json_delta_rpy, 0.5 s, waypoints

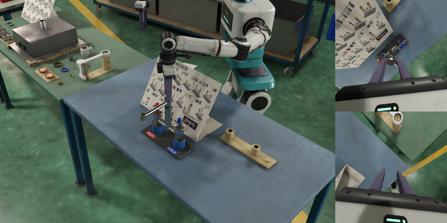R 580 -185 279, 0 0 -100, -36 -93 0, 42. L 524 493 262, 0 0 -100, 0 100 0, 40. Base. Camera 687 1789 1168, -10 -79 -61, -99 13 0

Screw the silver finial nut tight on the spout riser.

{"right": {"position": {"x": -0.1, "y": 0.1, "z": 0.0}}, "left": {"position": {"x": 0.0, "y": 0.1, "z": 0.1}, "rotation": {"roll": 0.0, "pitch": 0.0, "yaw": 67.5}}, "base": {"forward": -0.1, "left": 0.0, "turn_left": 0.0}}
